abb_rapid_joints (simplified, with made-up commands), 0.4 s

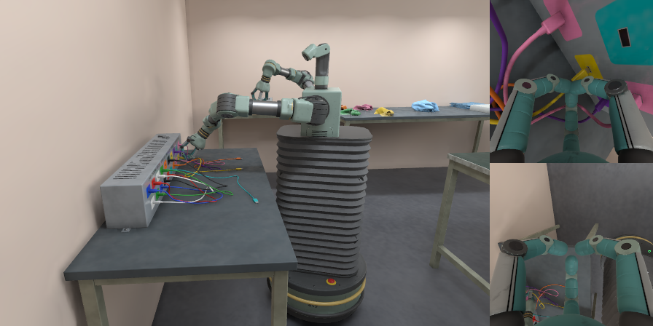R joints 143 72 -116 119 -124 117 24, 423 -412 267, 36 -13 -93, -87 31 -38, 13, tips 0 -14 132, 12 7 132, -13 8 133. L joints 98 18 -118 83 -142 74 76, 692 141 41, 60 18 -78, 74 23 63, 0, tips 0 4 134, 6 -4 135, -6 -4 135. Torso joints 278. Base. Camera 11 1543 487, 24 -92 -30, -97 -24 -2
T_ROB_R: MoveAbsJ [143.4,72.0,-116.1,119.4,-123.7,116.5,24.2], v10, fine, tool0;
T_ROB_R: g_MoveTo 13.0;
T_ROB_R: Set_thumb [0.0,-14.4,132.2];
T_ROB_R: Set_index [12.3,7.1,132.4];
T_ROB_R: Set_middle [-12.7,7.6,132.7];
T_ROB_L: MoveAbsJ [97.8,18.4,-118.3,82.7,-142.4,73.9,76.1], v10, fine, tool0;
T_ROB_L: g_MoveTo 0.0;
T_ROB_L: Set_thumb [0.0,4.2,134.2];
T_ROB_L: Set_index [6.4,-3.8,135.4];
T_ROB_L: Set_middle [-6.4,-3.6,135.0];
Set_torso [278.5];
Set_base [0.0,0.0,0.0];

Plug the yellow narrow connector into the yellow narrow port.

T_ROB_R: g_MoveTo 12.7;
T_ROB_R: Set_thumb [0.0,-14.6,132.3];
T_ROB_R: Set_index [12.1,6.8,132.4];
T_ROB_R: Set_middle [-12.4,7.7,132.8];
T_ROB_L: MoveAbsJ [98.3,18.7,-118.2,82.9,-142.1,74.2,75.5], v20, fine, tool0;
T_ROB_L: g_MoveTo 27.8;
T_ROB_L: Set_thumb [0.0,-16.6,114.2];
T_ROB_L: Set_index [-21.4,12.9,102.9];
T_ROB_L: Set_middle [21.5,12.2,103.4];
